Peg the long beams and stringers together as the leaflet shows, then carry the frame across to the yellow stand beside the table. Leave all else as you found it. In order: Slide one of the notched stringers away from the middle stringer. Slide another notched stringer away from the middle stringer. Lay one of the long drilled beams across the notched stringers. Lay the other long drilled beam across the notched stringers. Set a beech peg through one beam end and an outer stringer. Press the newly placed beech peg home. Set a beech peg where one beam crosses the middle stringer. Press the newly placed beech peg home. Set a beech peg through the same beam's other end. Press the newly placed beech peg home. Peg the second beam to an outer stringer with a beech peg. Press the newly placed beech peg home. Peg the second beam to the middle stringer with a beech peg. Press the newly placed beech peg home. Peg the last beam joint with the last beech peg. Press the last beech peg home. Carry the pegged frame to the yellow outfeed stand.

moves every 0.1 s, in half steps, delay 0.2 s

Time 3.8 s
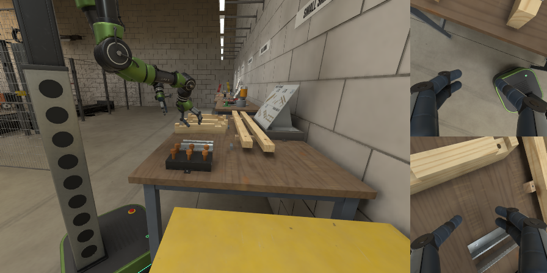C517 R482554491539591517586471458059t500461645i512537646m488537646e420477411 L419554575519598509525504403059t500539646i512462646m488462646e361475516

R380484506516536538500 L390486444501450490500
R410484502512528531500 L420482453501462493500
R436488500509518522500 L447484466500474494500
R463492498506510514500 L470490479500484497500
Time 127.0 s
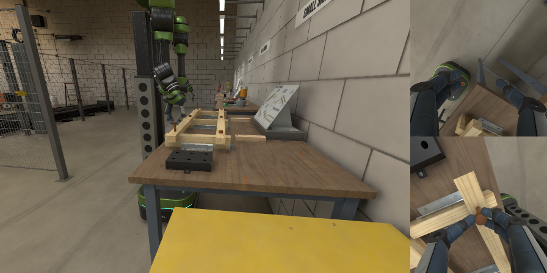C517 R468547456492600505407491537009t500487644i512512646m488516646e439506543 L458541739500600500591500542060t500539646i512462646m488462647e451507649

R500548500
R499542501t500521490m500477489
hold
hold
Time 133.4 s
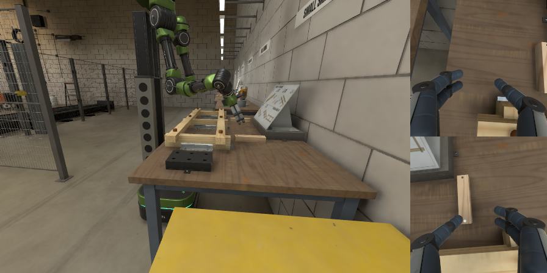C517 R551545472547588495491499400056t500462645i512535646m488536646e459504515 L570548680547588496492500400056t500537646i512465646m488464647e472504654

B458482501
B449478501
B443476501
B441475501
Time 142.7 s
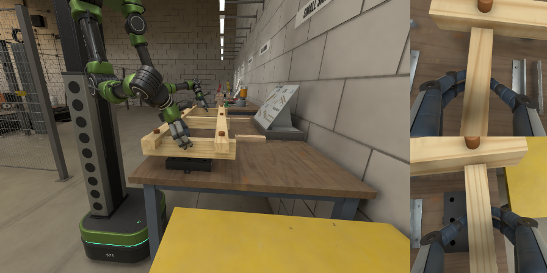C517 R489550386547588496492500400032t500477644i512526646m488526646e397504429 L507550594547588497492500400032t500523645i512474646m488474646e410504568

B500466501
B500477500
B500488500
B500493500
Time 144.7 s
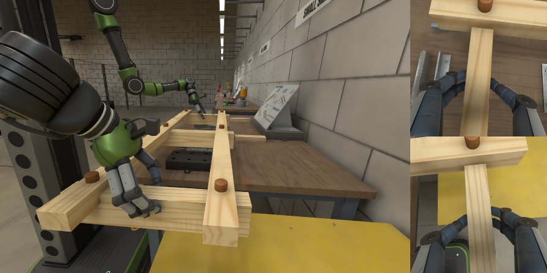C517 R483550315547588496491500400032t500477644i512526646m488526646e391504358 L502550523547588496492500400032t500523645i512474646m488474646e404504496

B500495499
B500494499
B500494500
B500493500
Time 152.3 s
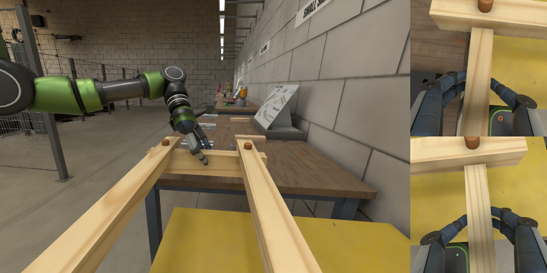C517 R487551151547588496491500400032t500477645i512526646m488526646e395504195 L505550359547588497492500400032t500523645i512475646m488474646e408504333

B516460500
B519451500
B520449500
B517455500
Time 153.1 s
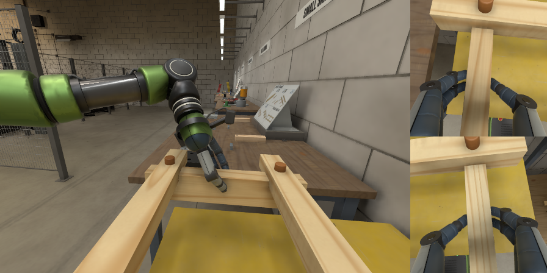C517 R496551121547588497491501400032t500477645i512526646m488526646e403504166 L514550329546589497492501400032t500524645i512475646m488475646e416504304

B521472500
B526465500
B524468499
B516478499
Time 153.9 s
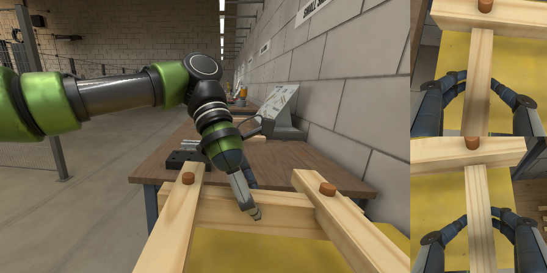C517 R506551105547588496491500400032t500477645i512526646m488526646e413504150 L525550314546589497492501400032t500524645i512475646m488475646e426504288

hold
hold
hold
hold
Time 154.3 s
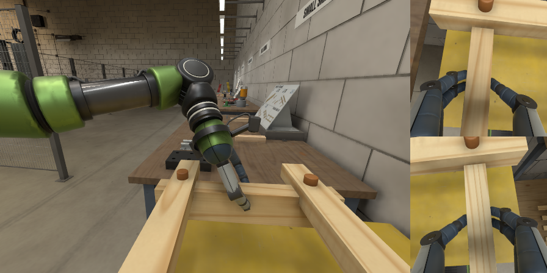C517 R506550107547588496491500400032t500477645i512526646m488526646e414504150 L524551316547588496492500400032t500524645i512475646m488475646e426504289

hold
hold
hold
hold
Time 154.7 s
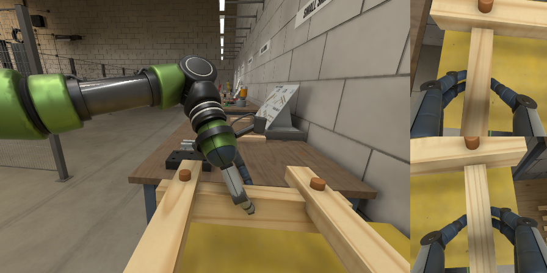C517 R505550107547588496491500400032t500477645i512526646m488526646e413504150 L524550315547588496492500400032t500524645i512475646m488475646e426504288

R497494497 L497490497
hold
hold
hold
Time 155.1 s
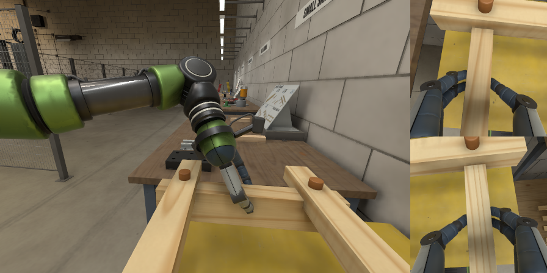C517 R506550107547588496491500400032t500477645i512526646m488526646e413504150 L524550315546588496492500400032t500524645i512475646m488475646e426504288

hold
R501496501 L501498501
R510506498 L510506498
R524520498 L525520497
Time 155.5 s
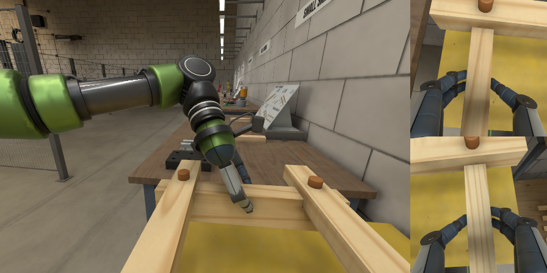C517 R505550107547588496491500400032t500477645i512525646m488526646e413504150 L524550315547588496492500400032t500524645i512475646m488475646e426504288

R537536497 L538534495
R552552498 L554552496
R565564496 L565564496
R571572496 L573572496
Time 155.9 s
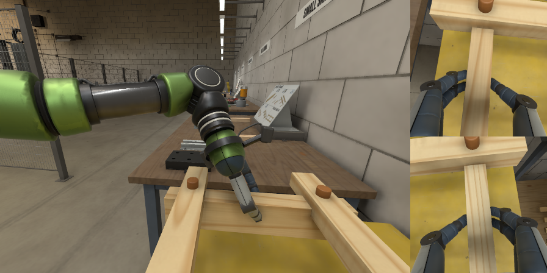C517 R512557106547588496491500400032t500477645i512526646m488526646e418503147 L530557315546589496492500400032t500524645i512475646m488475646e431502290

R569574495 L573574493
R557570496 L559570493
R540564496 L541564495
R520552500 L520550497
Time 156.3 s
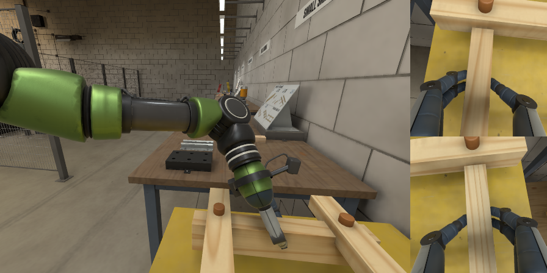C517 R524571105547588496491500400032t500477645i512525646m488526646e430497140 L543572314546589496492500400032t500524645i512475646m488475646e445496295

R506538500 L506538500
R497524500 L497524500
R496516501 L494514500
L494508500
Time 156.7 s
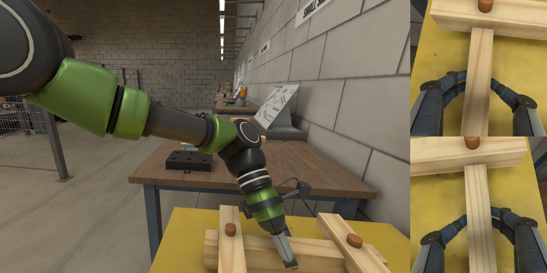C517 R528580105547588496491500400032t500477645i512525646m488526646e436493136 L547581313547588496492500400032t500524645i512475646m488475646e453491299

hold
hold
hold
R496514501t500519493i500483494m500484495 L496514499t500480493i500518494m500516495
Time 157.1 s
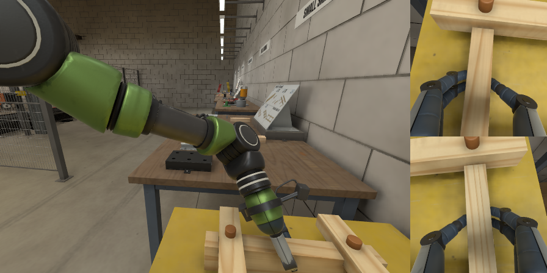C517 R528580105548588496492500400031t500476645i512525646m488525646e437492135 L547581313547588496492500400032t500524645i512475646m488475646e454490299

Rt500507498i500494499m500494499 Lt500493498i500506499m500506499
Rt500499500i500501500m500501500 Lt500501500i500499500m500499500
Rt500498500i500502500m500502500 Lt500502500i500498500m500498500
Rt500497500i500503500m500503500 Lt500503500i500497500m500497500
Rt500496500i500504500m500504500 Lt500504500i500496500m500496500
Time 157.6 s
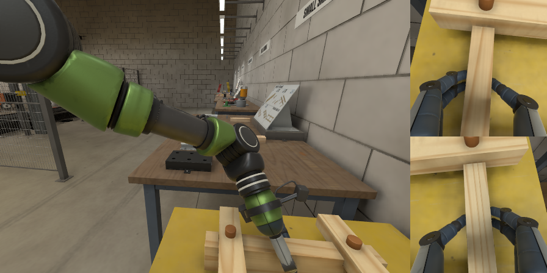C517 R528582105547588496491500400036t500474645i512527646m488527646e438491134 L547582313547588496492500400036t500526645i512473646m488473646e455489300

Rt500488500i500512500m500512500 Lt500512500i500489500m500488500
Ri500509500m500510500 Lm500490500
Rt500492500m500506500 Li500493500m500494500
Lm500498500
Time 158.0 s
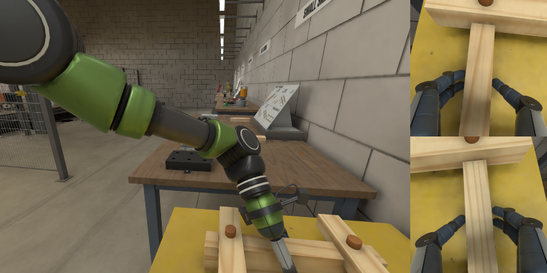C517 R527582105547588496491500400055t500464645i512536646m488536646e438492135 L546583313547588496492500400055t500536645i512465647m488464646e455489300

R500496500 L500496500
R500488500 L500488500
R500476500 L497474500
R497452500 L497450500
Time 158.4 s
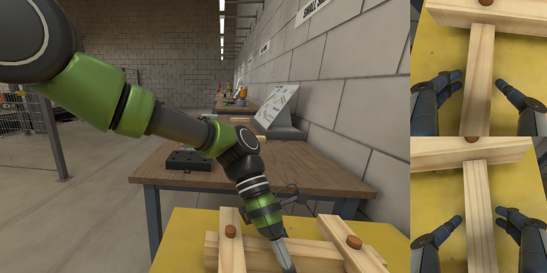C517 R528582105547588496491500400059t500461645i512538646m488538646e438492135 L546582313547588496492500400059t500539645i512462646m488463646e455490300

R496428501 L494428500
R493400502 L494402500
R484388502 L486388500
R465390502 L465390502
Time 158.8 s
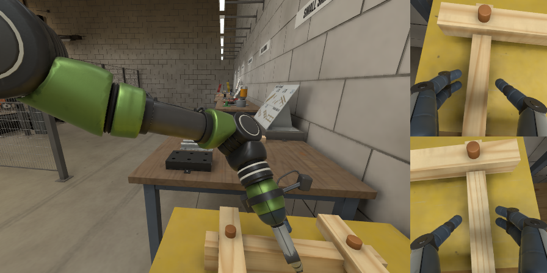C517 R527571105547588496491500400059t500461645i512538646m488538646e433496138 L546572313547588496492500400059t500539645i512462646m488462646e448494297

R443406504 L441406504
R425430506 L422432506
R419452506 L419454506
R431472505 L432472504
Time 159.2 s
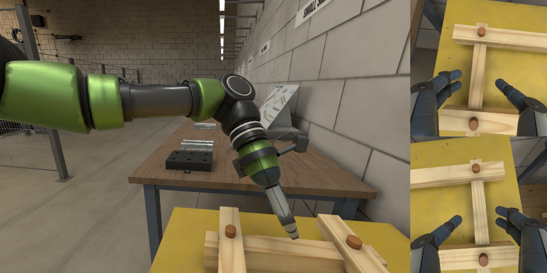C517 R520555106547588496491500400059t500461645i512538646m488538646e424500144 L538555314547588496492500400059t500539645i512462646m488462646e438500293

R452486504 L452484504
R475494503
L490498502
hold
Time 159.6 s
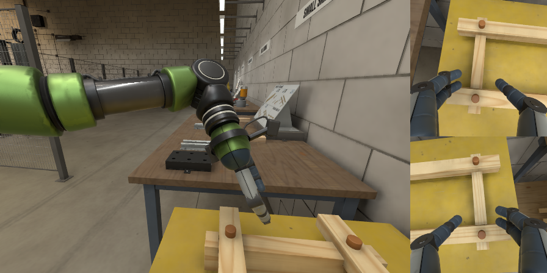C517 R510551107547588496491500400059t500461645i512538646m488538646e417503148 L529551315547588496492500400059t500539645i512462646m488462646e430502290

hold
R497498500
hold
hold
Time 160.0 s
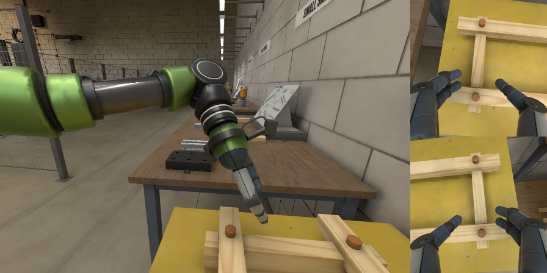C517 R510551107547588496491500400059t500461645i512538646m488538646e417503148 L529551315547588496492500400059t500539645i512462647m488462646e430503290

hold
hold
hold
hold
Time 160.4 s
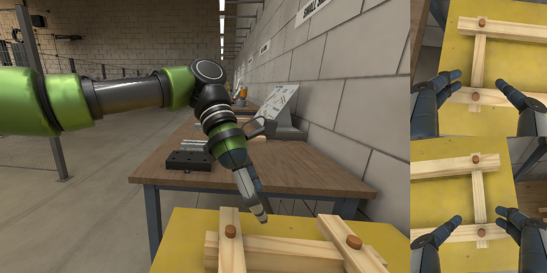C517 R510551107547588496491500400059t500461645i512538646m488538646e417503148 L529551315547588496492500400059t500539645i512462646m488462646e430503290

hold
hold
hold
hold
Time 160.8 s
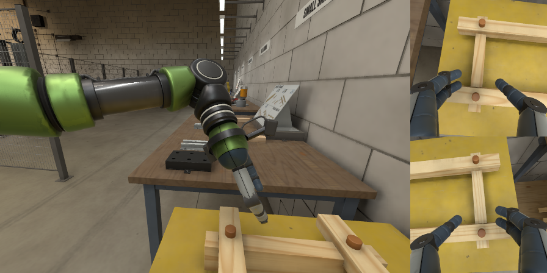C517 R510551107547588496491500400059t500461645i512538646m488538646e417503148 L529551315547588496492500400059t500539645i512462647m488462646e430503290

done
